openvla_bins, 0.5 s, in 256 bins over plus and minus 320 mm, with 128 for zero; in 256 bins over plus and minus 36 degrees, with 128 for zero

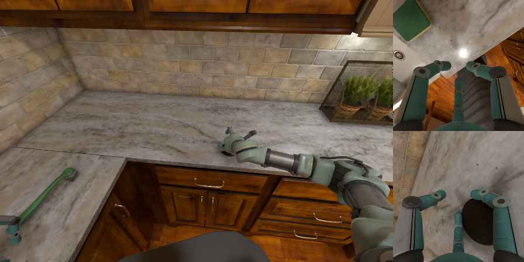R 152 45 798, -9 -11 99, 6 99 12, 56, tips 0 -36 146, 31 17 147, -31 18 146. L -440 274 368, 0 75 66, 27 -64 72, 35, tips 0 26 147, 22 -12 147, -22 -13 147. Base. Head -14 41. Camera 588, 0 -75 -66

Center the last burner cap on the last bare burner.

131 144 110 128 128 128 103 128 128 128 128 129 128 128 128 128 128 128 128 128 128 128 64 128 128 128 128 128 128 128 128 128 128 128 128 128 128
